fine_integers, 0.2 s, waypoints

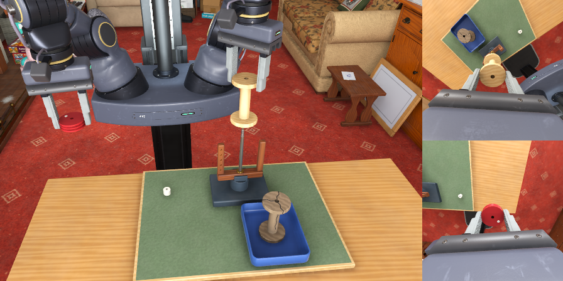R 477 -184 258, 0 0 -100, 12 -99 0, 47. L 473 166 323, 0 0 -100, -69 -72 0, 57. Base. Camera 1091 20 642, -80 10 -60, 12 99 0
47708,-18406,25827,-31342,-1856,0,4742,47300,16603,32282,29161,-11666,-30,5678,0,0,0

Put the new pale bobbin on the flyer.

47704,-18416,25837,-31341,-1855,-4,3769,47317,16592,31818,29160,-11663,-17,4726,6,-6,-5
